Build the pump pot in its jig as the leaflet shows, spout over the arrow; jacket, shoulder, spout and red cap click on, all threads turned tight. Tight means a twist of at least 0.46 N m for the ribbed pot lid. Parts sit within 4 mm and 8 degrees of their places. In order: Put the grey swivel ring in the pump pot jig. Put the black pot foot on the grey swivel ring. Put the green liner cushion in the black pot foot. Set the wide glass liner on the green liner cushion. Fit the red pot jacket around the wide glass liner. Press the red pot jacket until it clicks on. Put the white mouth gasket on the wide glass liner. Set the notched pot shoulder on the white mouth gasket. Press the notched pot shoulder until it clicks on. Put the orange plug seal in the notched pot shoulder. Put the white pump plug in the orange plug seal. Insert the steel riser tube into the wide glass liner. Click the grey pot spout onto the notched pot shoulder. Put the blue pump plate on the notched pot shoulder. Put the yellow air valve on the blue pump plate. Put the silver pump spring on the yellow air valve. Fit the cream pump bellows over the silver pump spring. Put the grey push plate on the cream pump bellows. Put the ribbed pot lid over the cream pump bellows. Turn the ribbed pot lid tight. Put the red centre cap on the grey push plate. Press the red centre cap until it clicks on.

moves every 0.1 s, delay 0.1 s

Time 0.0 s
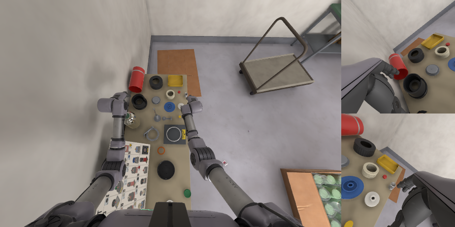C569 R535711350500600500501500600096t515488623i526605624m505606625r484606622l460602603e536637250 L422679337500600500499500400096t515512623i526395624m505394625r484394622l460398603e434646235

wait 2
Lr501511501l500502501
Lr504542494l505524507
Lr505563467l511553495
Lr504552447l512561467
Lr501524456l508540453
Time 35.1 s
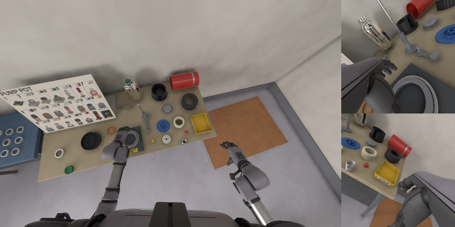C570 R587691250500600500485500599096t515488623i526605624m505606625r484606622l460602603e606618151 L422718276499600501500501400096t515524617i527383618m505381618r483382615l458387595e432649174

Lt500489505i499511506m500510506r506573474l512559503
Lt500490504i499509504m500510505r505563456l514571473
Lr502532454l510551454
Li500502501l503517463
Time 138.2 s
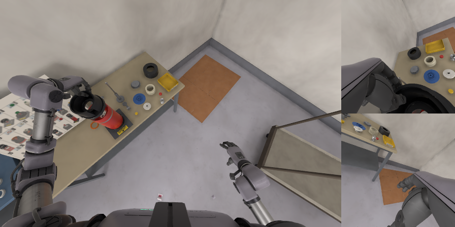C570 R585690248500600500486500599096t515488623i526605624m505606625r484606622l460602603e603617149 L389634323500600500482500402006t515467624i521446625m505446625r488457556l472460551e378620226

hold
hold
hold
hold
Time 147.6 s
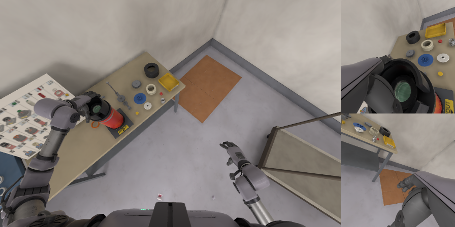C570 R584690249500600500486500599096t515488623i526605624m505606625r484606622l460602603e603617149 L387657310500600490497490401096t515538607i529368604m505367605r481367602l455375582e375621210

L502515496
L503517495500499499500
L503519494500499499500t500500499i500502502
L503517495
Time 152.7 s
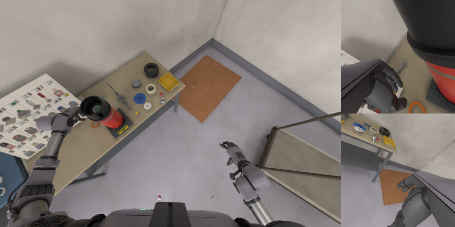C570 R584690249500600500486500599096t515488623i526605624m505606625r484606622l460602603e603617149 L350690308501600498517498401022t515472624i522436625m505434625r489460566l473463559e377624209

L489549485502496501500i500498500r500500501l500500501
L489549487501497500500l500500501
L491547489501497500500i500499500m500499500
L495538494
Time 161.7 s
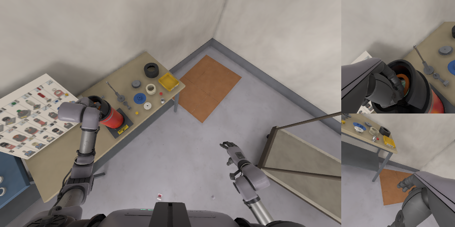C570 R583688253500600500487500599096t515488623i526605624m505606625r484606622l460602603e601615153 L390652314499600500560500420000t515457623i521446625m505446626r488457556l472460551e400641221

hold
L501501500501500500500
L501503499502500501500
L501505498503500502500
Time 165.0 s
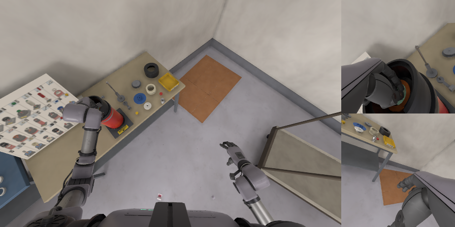C570 R585690249500600500486500599096t515488623i526605624m505606625r484606622l460602603e603617149 L388659312497600504560505420000t515458624i521444625m505448625r489460563l473462556e402644214

L504500503t499500500i500502500m500501500r500500501
L503501503t501490496i500506498m500506497r500500499l500500499
Lt502482493i499509496m500509495r500500497l500500497
Lt502481492i499510496m500509495r500500497
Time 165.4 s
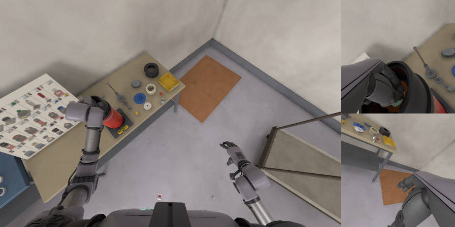C570 R585690249500600500486500599096t515488623i526605624m505606625r484606622l460602603e603617149 L389659313497600504560505420000t514457624i521448625m505450625r489460566l473462559e406645216

Lt501491497i500505498m500504498r500500497l500500498
Lt501498499i500501499m500501499r500500497l500500498
Lr500500497l500500498
Li500501500m500501499l500499498
L500499500r500499499
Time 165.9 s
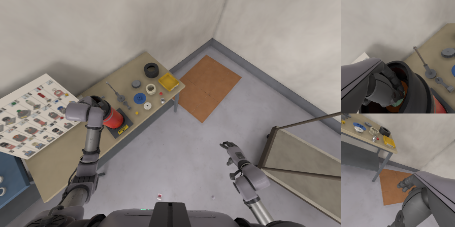C570 R585690249500600500486500599096t515488623i526605624m505606625r484606622l460602603e603617149 L390659313497600504560505420000t514457624i521448625m505450625r489460561l473462555e406645216

L499498499l500499500
L499495499r500499500
L498490498
L499481499i500502499
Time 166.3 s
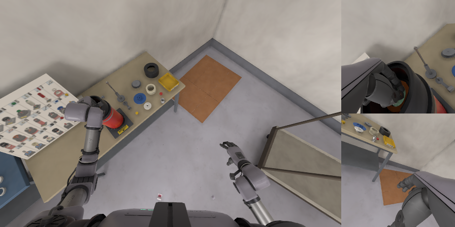C570 R585690249500600500486500599096t515488623i526605624m505606625r484606622l460602603e603617149 L389658313497600504560505420000t514457624i521447626m505449625r489459560l473461554e405645216

L499470500
L500466500
L500471500m500502499
L500481500
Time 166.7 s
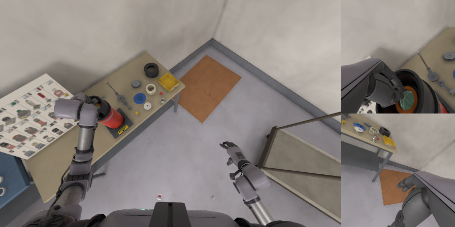C570 R584690249500600500486500599096t515488623i526605624m505606625r484606622l460602603e603617149 L389647312496600504560506420000t514457624i521447625m505449625r488459560l473461554e400642220

L500491500
hold
hold
hold
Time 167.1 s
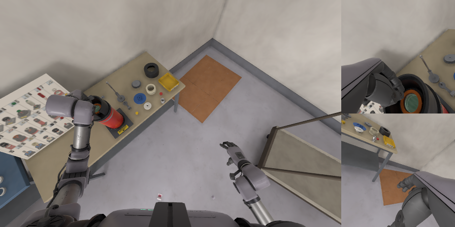C570 R585690249500600500486500599096t515488623i526605624m505606625r484606622l460602603e603617149 L389642312497600504560505420000t514457624i521447625m505449625r488459560l473461554e399640222

Lt500498500i500500501m500503499
Lt499510502i501486503m500508492r500500501
Lt499528504i503471504m500513475r500500502l500500501
Lt498537503i504457500m500510458r500501504l500501503
Lt500537499i503466498m500501461r500501505l500501504
Lt502530496i502479496l500501504
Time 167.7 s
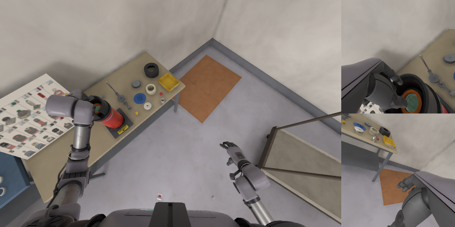C570 R585690249500600500486500599096t515488623i526605624m505606625r484606622l460602603e603617149 L389642312497600504560505420025t513480628i523419629m505463600r489459562l473461555e399640222

Lt502520496i501488497
Lm500498497
Lm500498497
Lt500502499
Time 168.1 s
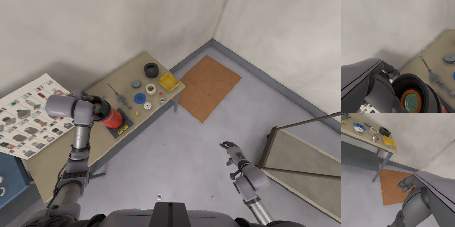C570 R585690249500600500486500599096t515488623i526605624m505606625r484606622l460602603e603617149 L389642312497600504560505420067t515510624i526398626m505458577r489460566l473462559e399640222

L505497503500502500500t500496501i500503500
L514492508500504500500t500493501i499507500
L524488515500507500500t500490501i499509500
L533486520500511500500t500489500i499508499
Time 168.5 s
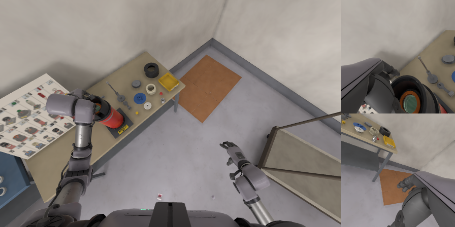C570 R584690249500600500486500599096t515488623i526605624m505606625r484606622l460602603e603617149 L392640314497600504558505419065t515508624i525401626m505456574r489460566l473462559e402641225

L536494521499513500500t500489496i499508497
L534510520499513500500t500489491i499509493
L531527518500513500500t500489487i499510489
L529539517500514500500t500490487i499509486
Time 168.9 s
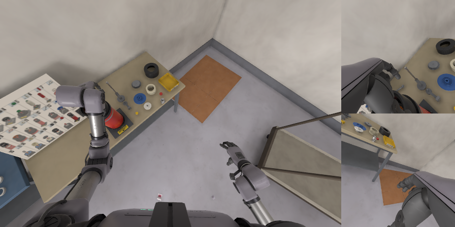C570 R585690249500600500486500599096t515488623i526605624m505606625r484606622l460602603e602617149 L406639322498600504543505410044t515493621i524413623m505456574r489460566l473462559e421645237

L527544516500514500500t500490492i499509491
L527545516500513500500t500496496i500504495
L526545515501513499500t500497499i500504499
L526545515501513499500t500498499i500502499
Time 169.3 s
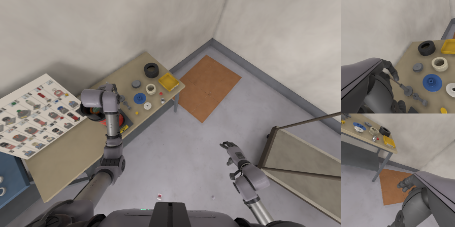C570 R585690249500600500486500599096t515488623i526605624m505606625r484606622l460602603e603617149 L418656330498600504523504403026t515482609i523425610m505456574r489460566l473462559e434649234

L526546515500513500500t501494499i500505498m500500498r500500499l500500499
L527546516500514500500t500499500i500501500m500501500r500500501l500500501
L527546516500514499500t500496500i500504500m500500499r500500499l500500499
L526545516501513499500t500502501i500499501m500500501r500500501l500500501
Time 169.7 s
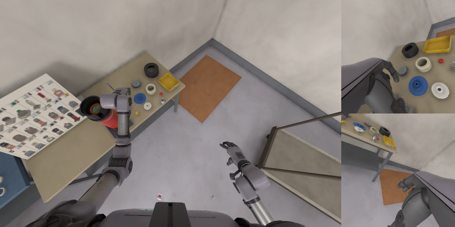C570 R585690249500600500486500599096t515488623i526605624m505606625r484606622l460602603e603617149 L430676337499600504503504400021t516478608i523428608m505456573r489460566l473462559e441649234

L526545516501513500500
L526545516500513500500
L525546515500512500500
L522545514501511500500
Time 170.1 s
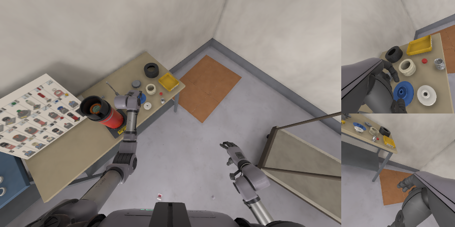C570 R585690249500600500486500599096t515488623i526605624m505606625r484606622l460602603e603617149 L441695344500600503483503401023t516480609i523428609m505456574r489460566l473462560e446647239

L516542510501508500500
L507534505500504499500
L501522501
L498510499
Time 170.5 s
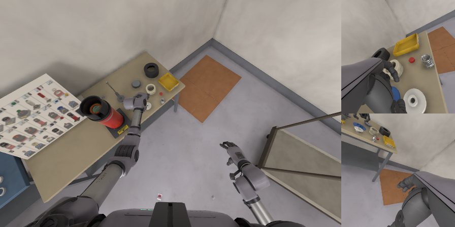C570 R583688253500600500487500599096t515488623i526605624m505606625r484606622l460602603e600615153 L448710353501600503471503404023t516480609i523428609m505456574r489460566l473462560e447641252

hold
hold
hold
L500509501
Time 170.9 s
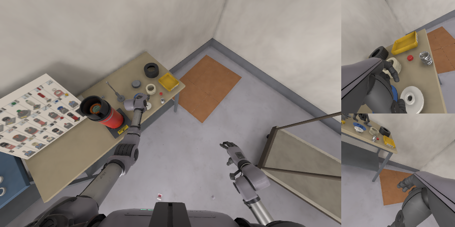C570 R583688253500600500487500599096t515488623i526605624m505606625r484606622l460602603e601615153 L448713353502600503471504404023t516480609i523428609m505456574r489460566l473462560e447641253

L500518501501500501500
L500522501
L500520501
L499519501
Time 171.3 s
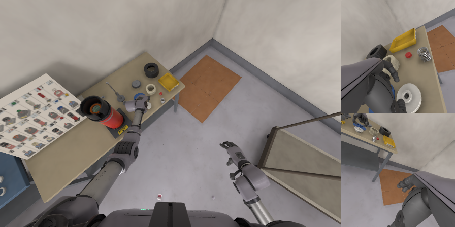C570 R585690249500600500486500599096t515488623i526605624m505606625r484606622l460602603e603617149 L448721348501600504472504404023t516480609i523428609m505456574r489460566l473462560e448641251

L499517501
L500510500
hold
L500501499
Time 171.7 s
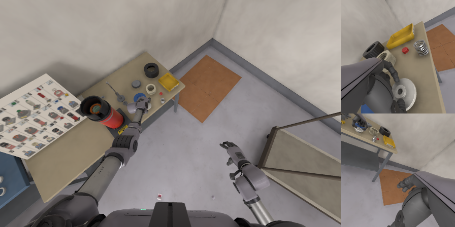C570 R585690249500600500486500599096t515488623i526605624m505606625r484606622l460602603e603617149 L448728348501600504472504404023t516480609i523428609m505456574r489460566l473462560e448636257

Lt500497500i500501500
Lt500494500i500505500
hold
Lt500497500i500505500
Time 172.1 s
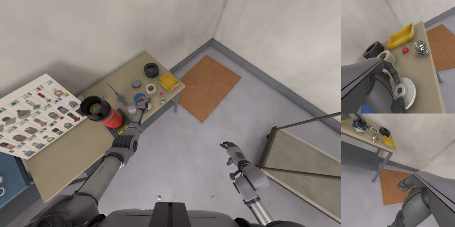C570 R585690249500600500486500599096t515488623i526605624m505606625r484606622l460602603e603617149 L448728348501600504472504404018t516476608i523430609m505456574r489460566l473462560e448636257

Li500505500
Li500500501
Lt500499500i500499500
Lt500497500
Lt500496500
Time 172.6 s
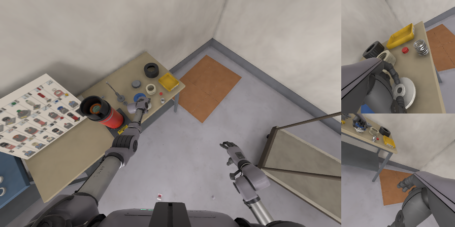C570 R585690249500600500486500599096t515488623i526605624m505606625r484606622l460602603e603617149 L448728348501600504472504404015t516474608i523433610m505456574r489460566l473462560e448636257

hold
Lt500497500
Lt500501499i500502499
Lt500497499i499506498m500500498r500500498l500500498
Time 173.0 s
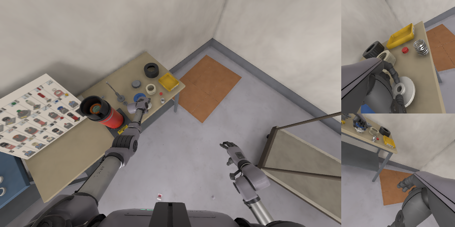C570 R585690249500600500486500599096t515488623i526605624m505606625r484606622l460602603e603617149 L448728348501600504472504404012t516471608i523432610m505456574r489460566l473462560e448636257

Lt501493497i499510496m500500497r500500497
Lt501492497m500500497l500500497
Lt501491497i499508497m500500497r500500497
Lm500500497r500500497l500500498
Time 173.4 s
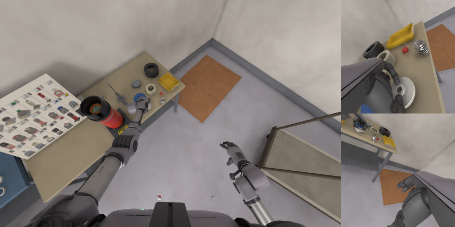C570 R585690249500600500486500599096t515488623i526605624m505606625r484606622l460602603e603617149 L448728348501600504472504404011t515471608i523435609m505456571r489460564l473462558e448636257

Lt502491497m500500497l500500498
Li499509497m500500497r500500497l500500498
Lt503490496m500500497l500500498
Lm500500497r500499497l500499498
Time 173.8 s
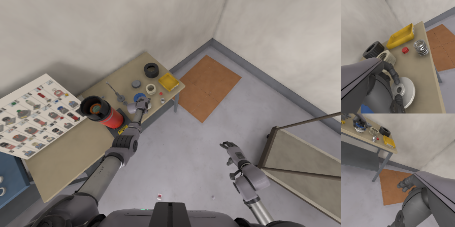C570 R585690249500600500486500599096t515488623i526605624m505606625r484606622l460602603e603617149 L448728348501600504472504404010t514470608i523435609m505456568r489460561l473462555e448636257

L500499500
L500492500m500500497r500499498l500499498
L500482500
L497470498500499500500t503490496i499510495m500499498r500499498l500499498
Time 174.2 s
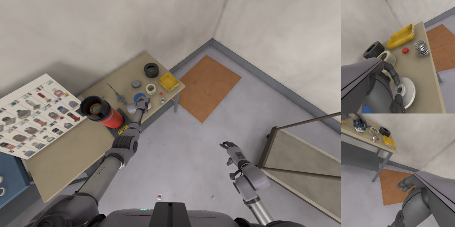C570 R585690249500600500486500599096t515488623i526605624m505606625r484606622l460602603e603617149 L448727348501600504472504404009t515470608i523435610m505456565r488459558l473461553e448638255

L493461496500497500500
L485456492500493500500
L478455488500489500500
L474455486499488500500
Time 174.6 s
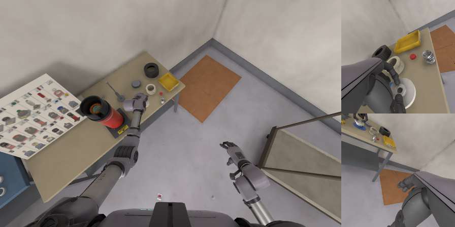C570 R583688253500600500487500599096t515488623i526605624m505606625r484606622l460602603e601615153 L444709352500600505476505403010t515470608i523435610m505455563r488458556l472460551e446643249

L474456486499488499500
L473454487500487499500
L473455486500487500500
L474454486500487500500
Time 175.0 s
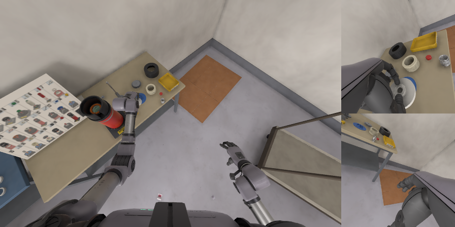C570 R585690249500600500486500599096t515488623i526605624m505606625r484606622l460602603e603617149 L434692340500600504495504400010t515470608i523435610m505455563r488458556l472460551e443649234

L473454486499488500500
L474455487499488500500
L473455487500487501500
L474455486500487500500
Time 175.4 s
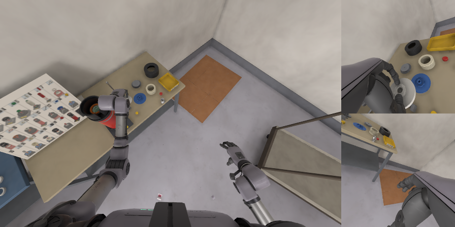C570 R583688253500600500487500599096t515488623i526605624m505606625r484606622l460602603e601615153 L422670339499600504512504401010t515470608i523435610m505455563r488458556l472460551e435648237

L474455486499488500500
L473453487499488500500
L473455487499488500500
L472457486500487500500
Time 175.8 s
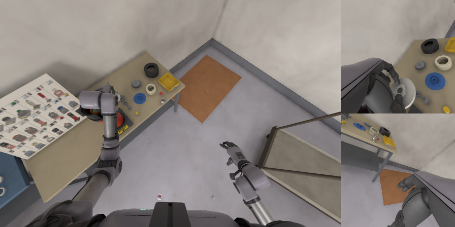C570 R583688253500600500487500599096t515488623i526605624m505606625r484606622l460602603e601615153 L411651333498600504531504405010t515470608i523435610m505455563r488458556l472460551e426646239

L471461485500487500500
L466471482499488500500
L462483480499488500500
L462496479499489501500
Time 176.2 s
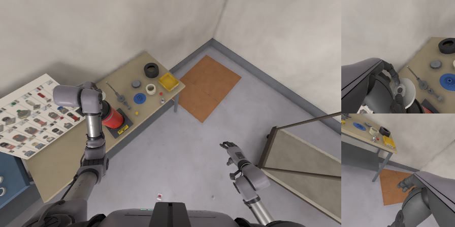C570 R585690249500600500486500599096t515488623i526605624m505606625r484606622l460602603e603617149 L399637320498600504549504413010t515470608i523435610m505455563r488458556l472460551e412643235

L468510482500491500500
L480525488500495500500
L492535495
L499535499
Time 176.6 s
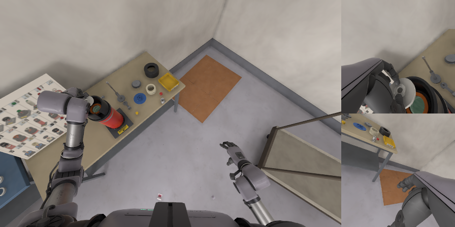C570 R584690249500600500486500599096t515488623i526605624m505606625r484606622l460602603e603617149 L385641313497600503559504420010t515470608i523435610m505455563r488458556l472460551e394637222

L501528500
L500515500
hold
hold
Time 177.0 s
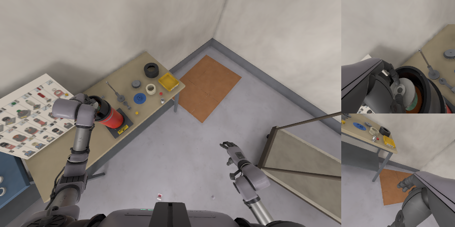C570 R583688253500600500487500599096t515488623i526605624m505606625r484606622l460602603e601615153 L384650318497600503559504419010t515470608i523435610m505455563r488458556l472460551e395638223

hold
L501501499
L502502499500499500500
L503504498
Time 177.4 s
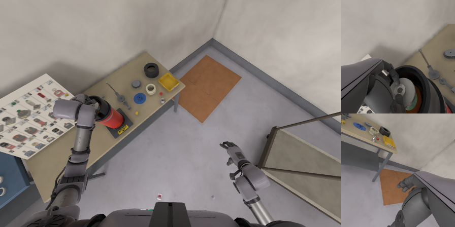C570 R584690249500600500486500599096t515488623i526605624m505606625r484606622l460602603e603617149 L385653312497600503560504420010t515470608i523435610m505455563r488458556l472460551e397640217

L503504498
L502504498
L501505499
L500506500
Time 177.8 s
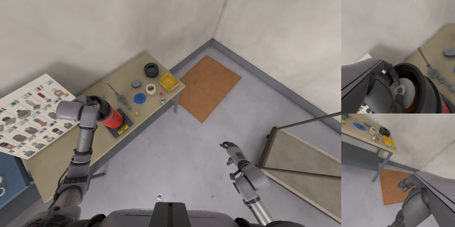C570 R585690249500600500486500599096t515488623i526605624m505606625r484606622l460602603e603617149 L386654312497600503560504420010t515470608i523435610m505455563r488458556l472460551e399642216

L499506500
L499505499
L499505499
L499506499
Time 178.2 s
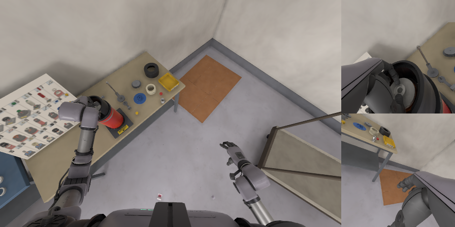C570 R585690249500600500486500599096t515488623i526605624m505606625r484606622l460602603e603617149 L386657311497600503560504420010t515470608i523435610m505455563r488458556l472460551e400642215

L499506499
L500505499
L500500500
L500500499
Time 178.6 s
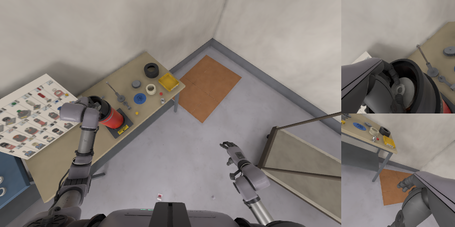C570 R584690249500600500486500599096t515488623i526605624m505606625r484606622l460602603e603617149 L386658311497600503560504420010t515470608i523435610m505455563r488458556l472460551e400642214

hold
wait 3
Lt502491497i499509496r500499500l500499500
Lt501496498i500504498
Lt500501500i500499500r500501500l500501500
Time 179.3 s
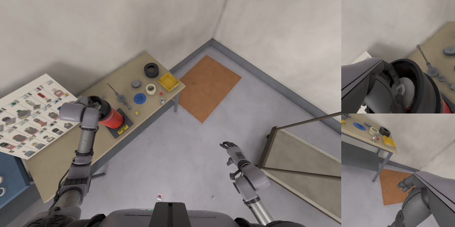C570 R585690249500600500486500599096t515488623i526605624m505606625r484606622l460602603e603617149 L386658311497600502560504420010t516470608i523435610m505455563r488458556l472460551e399642214

L501494500r500501500l500501500
L501486499t500502500i500499500
L500473500
L499463500
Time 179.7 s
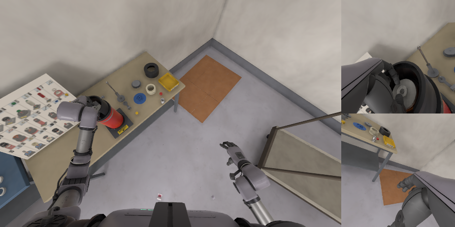C570 R583688253500600500487500599096t515488623i526605624m505606625r484606622l460602603e601615153 L385652317497600503559504420011t516471608i523434610m505455563r488458556l472461551e397640221

L500462501t500501500m500501504r500501503l500501503
L500472500t500501500m500502507r500501505l500501505
L500484500t500501500m500502508r500501505l500502505
L500494500t500501500m500500506r500501506l500501505
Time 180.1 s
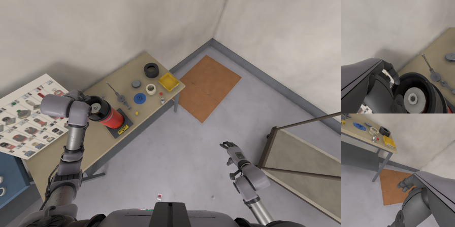C570 R585690249500600500486500599096t515488623i526605624m505606625r484606622l460602603e603617149 L386640311497600503560504420012t516472608i523434610m505457568r489459559l473462555e393637220

L500499500m500499505r500501505
Lr500500504
Ll500500501
Lt500502502i500498503m500500502
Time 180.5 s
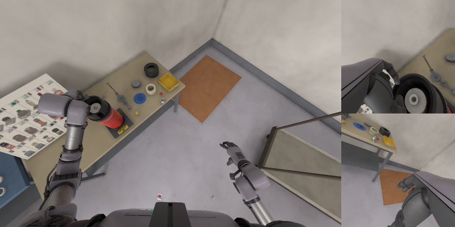C570 R583688253500600500487500599096t515488623i526605624m505606625r484606622l460602603e601615153 L385638317497600503559504420013t516473608i523434610m505456574r489460565l473463559e391634227

Lt499509510i501488512m500498516
Lt499523516i502473516m500481539
Lt500532513i503469511m500457547
Lt500530505i502476503m500446534r500500501
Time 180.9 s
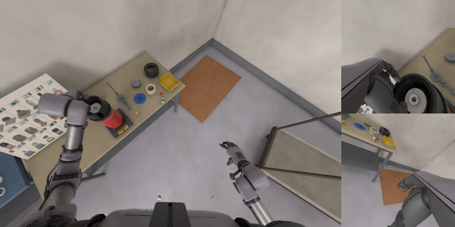C570 R585690249500600500486500599096t515488623i526605624m505606625r484606622l460602603e603617149 L386640311497600503560504420041t514487622i524414625m505449602r489460565l473463559e392636221

Lt501518499m500456514
Li501494499m500474502
Lt500503499
hold
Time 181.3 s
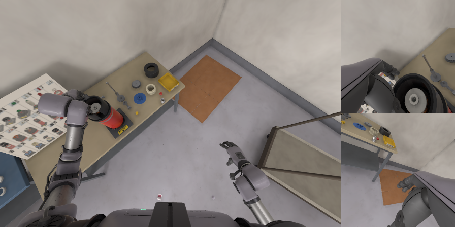C570 R585690249500600500486500599096t515488623i526605624m505606625r484606622l460602603e603617149 L386640311497600503560504420096t515511623i526396625m505396626r489460566l473463559e392636221

hold
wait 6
L500500502500501500500t500497501i500501500
L500500511500503500500t500491502i500503501m500504500
L500500522500504500500t500488501i499506500m500507499
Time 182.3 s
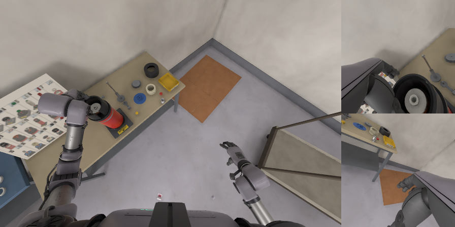C570 R583688253500600500487500599096t515488623i526605624m505606625r484606622l460602603e601615153 L385638318497600503559504419096t515511623i526399626m505394626r489460566l473463559e391634227

L501499536500507499500t500487501i499507500m500510500
L501500546499509499500t500489500i499508499m500511500
L500502550499510500500t500489500i499508499m500511500
L501505551500511500500t500489500i499509500m500511500
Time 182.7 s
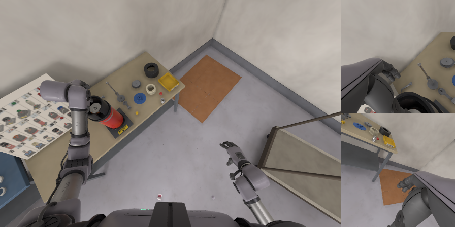C570 R583688253500600500487500599096t515488623i526605624m505606625r484606622l460602603e600615153 L385638334498600501549502413074t515496625i525408626m505406625r489460566l473463559e399635241

L501509550500511500500t500488500i499510500m500511500
L500513549500511500500t500489500i499511500m500511500
L500516549500510500500t500490500i499511500m500511500
L500519547500510500500t500491500i499510500m500511500
